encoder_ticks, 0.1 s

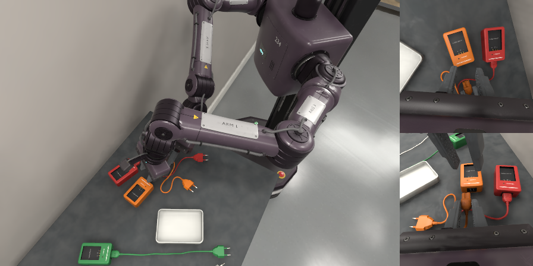R joints 110 -15 -125 76 -24 -19 -33, 584 258 52, 63 52 -57, 64 -77 0, 19. L joints 102 43 -92 69 -84 4 -47, 638 296 97, 25 -8 -96, 27 -95 15, 34. Torso joints 577. Camera 617 667 854, -19 -52 -83, -96 27 5
3304,1879,630,2916,1772,1833,1674,19,3212,2539,999,2828,1095,2090,1511,34,577

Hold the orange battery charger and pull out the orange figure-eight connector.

3304,1880,631,2916,1772,1833,1674,0,3322,2428,765,2742,1095,2286,1635,34,576
